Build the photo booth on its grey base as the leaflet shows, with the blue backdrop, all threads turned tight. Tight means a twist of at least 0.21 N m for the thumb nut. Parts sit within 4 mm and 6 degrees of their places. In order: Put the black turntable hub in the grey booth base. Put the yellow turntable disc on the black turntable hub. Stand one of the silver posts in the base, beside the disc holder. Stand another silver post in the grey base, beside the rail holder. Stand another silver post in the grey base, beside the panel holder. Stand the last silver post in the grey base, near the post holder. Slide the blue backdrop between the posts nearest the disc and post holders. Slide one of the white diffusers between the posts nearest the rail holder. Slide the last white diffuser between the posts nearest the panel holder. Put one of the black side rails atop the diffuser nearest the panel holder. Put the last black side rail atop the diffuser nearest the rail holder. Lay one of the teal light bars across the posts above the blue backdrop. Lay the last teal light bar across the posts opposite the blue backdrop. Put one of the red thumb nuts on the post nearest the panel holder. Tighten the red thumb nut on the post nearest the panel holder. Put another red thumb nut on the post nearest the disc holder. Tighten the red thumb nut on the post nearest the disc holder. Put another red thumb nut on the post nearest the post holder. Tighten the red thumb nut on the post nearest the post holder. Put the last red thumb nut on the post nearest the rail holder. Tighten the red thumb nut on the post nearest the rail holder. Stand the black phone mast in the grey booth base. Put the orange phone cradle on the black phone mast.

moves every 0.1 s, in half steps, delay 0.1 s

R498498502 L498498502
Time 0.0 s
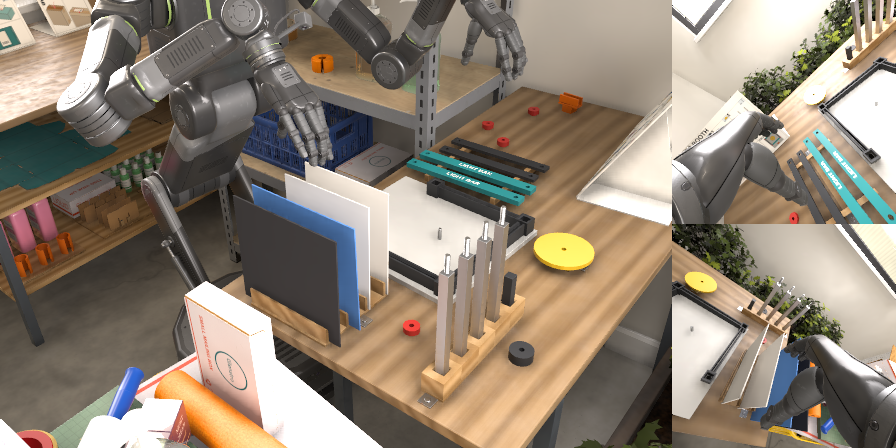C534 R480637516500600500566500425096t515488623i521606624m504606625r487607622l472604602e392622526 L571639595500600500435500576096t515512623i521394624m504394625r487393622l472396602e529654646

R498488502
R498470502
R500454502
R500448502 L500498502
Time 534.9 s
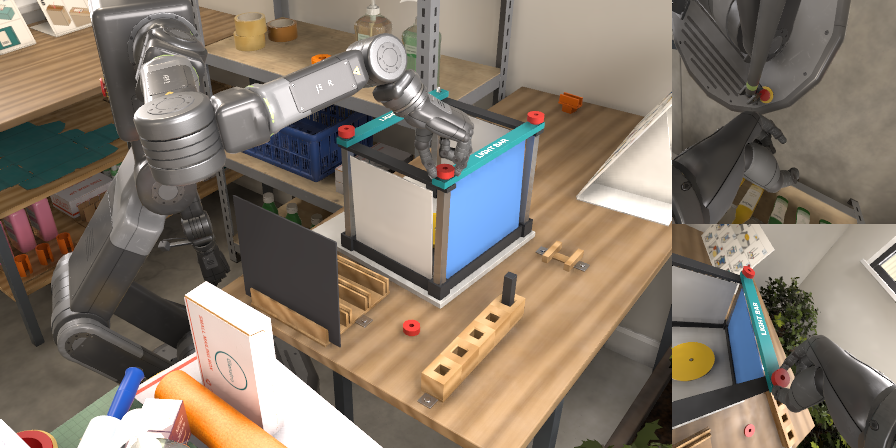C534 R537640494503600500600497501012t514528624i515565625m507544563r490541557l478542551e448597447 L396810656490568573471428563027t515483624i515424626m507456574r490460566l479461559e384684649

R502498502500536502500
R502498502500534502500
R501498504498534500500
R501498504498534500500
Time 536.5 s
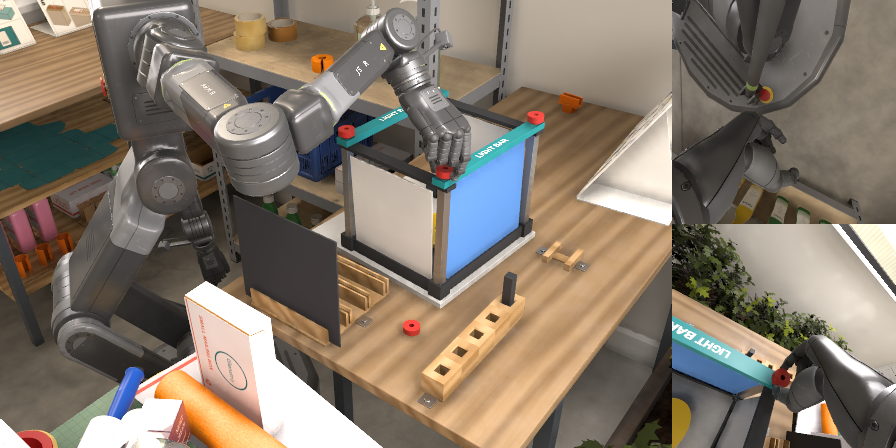C534 R537640494502600498564498423012t514528624i516565625m507545562r490542556l478542551e470607456 L396810656490568573471428563027t515483624i515424626m507456574r490460566l479461559e385683648

R503498504500500500500t503515496i501486496
Rt501508498i500492498
Rt500501500i500499500l500499501
Rt500500499i501500500
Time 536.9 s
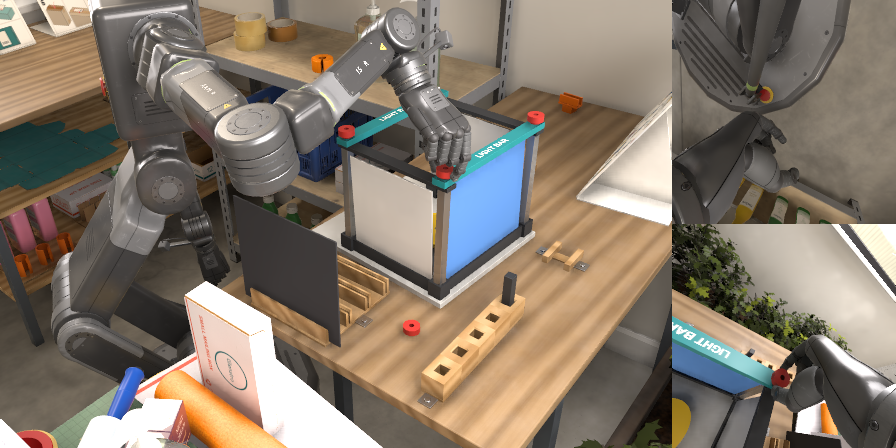C534 R537640494502600498564498423014t515527624i515566625m507545562r490543555l478542550e470607456 L396810656490568573471428563027t515483624i515424626m507456574r490460566l479461559e385683648

Rt500499500i501501500
Rt500499500i500501500
Rt500498500i500502500
Rt500497500i500503500
Ri500502500
Rt501498500m500499505r500497503l501498502
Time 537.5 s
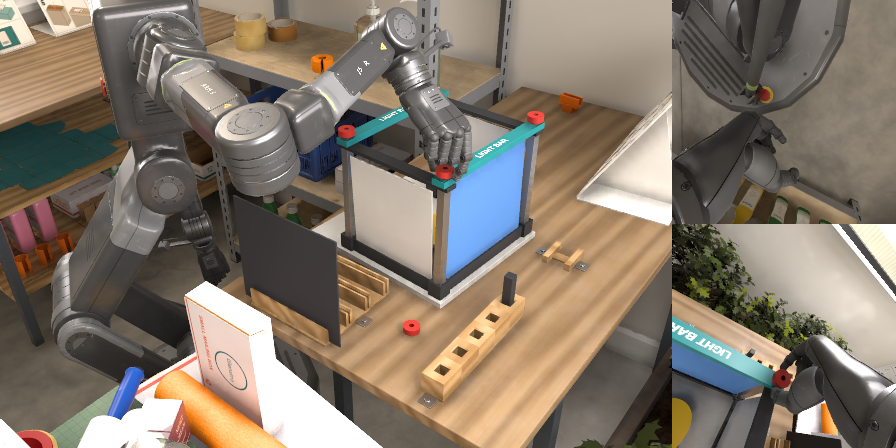C534 R537640495502600498564498423019t514523624i516569625m507545562r490543555l478541551e470607456 L396810656490568573471428563027t515483624i515424626m507456574r490460566l479461559e385683648

Ri500501500m500498507r500498506l501499503
Ri499501500m500499508r500499504l501499505
Ri499501500m499500506r500500506l501499504
Rm499500505l500500502
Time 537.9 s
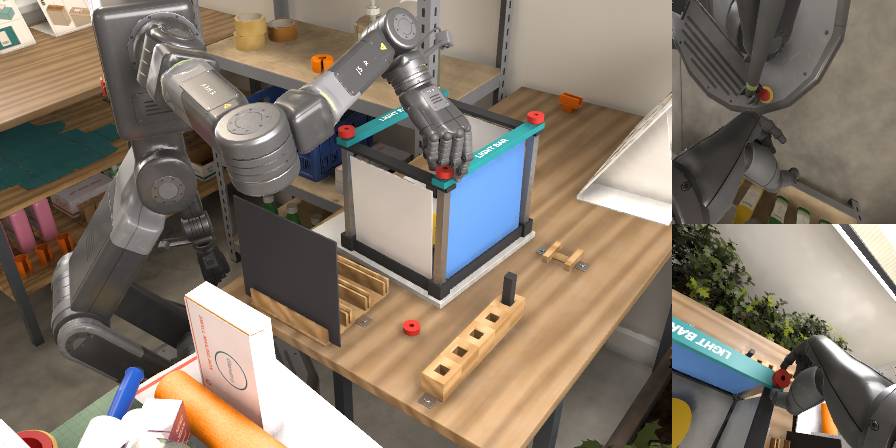C534 R537640495502600498564498423020t515522624i516571625m507543569r490541560l478540554e470607456 L396810656490568573471428563027t515483624i515424626m507456574r490460566l479461559e385683648

Rm500500502r500500504l500500502
Rm500500502
Rr500500502l500500502
R502500502500492500500
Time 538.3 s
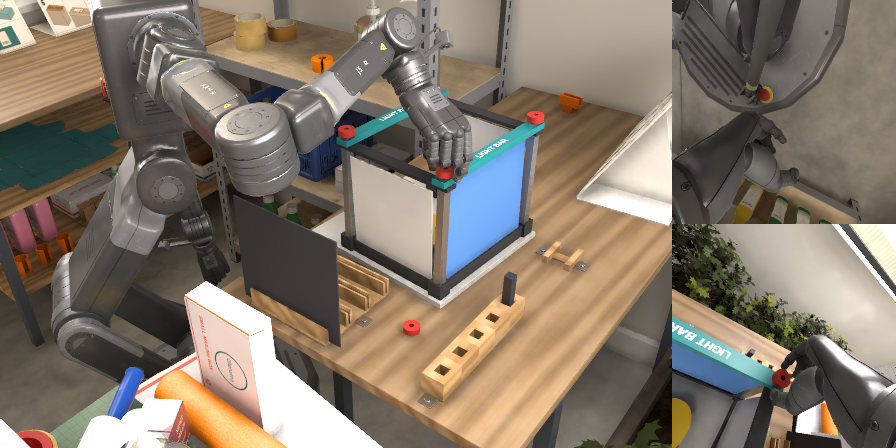C534 R537640495502600498564498423021t515522624i515572625m506543574r490541565l478540558e470607456 L396810656490568573471428563027t515483624i515424626m507456574r490460566l479461559e385683648

R500500502500480500500
R500498500500458500500
R500498500500436500500l501499501
R500498502500424500500
